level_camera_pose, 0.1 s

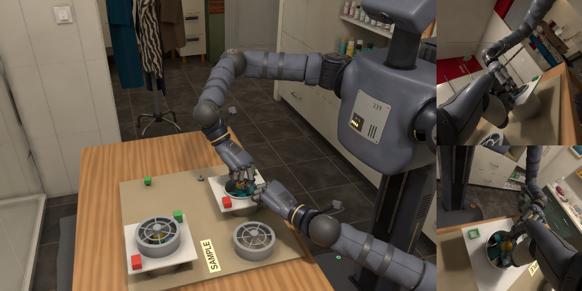R 52 658 872, 0 100 1, 80 0 -60, 16, tips 14 31 124, 24 62 126, 6 63 125, -10 40 62, -21 40 56. L 104 672 815, -51 64 57, 43 77 -48, 0, tips 21 -44 80, 18 -46 124, 6 -44 74, -10 -40 66, -22 -39 60. Base. Camera 757, -1 52 85, 100 2 0
R513664468500600501580500440016t500500500i500500500m500500500r500500500l500500500 L526668454449564557543577452000t500500500i500500500m500500500r500500500l500500500 B500500500

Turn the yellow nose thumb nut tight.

R513664468500600500547500412002t503519494i498489496m499490496r500500497l501500499 Lt500499500i500498501m500500501r500500499
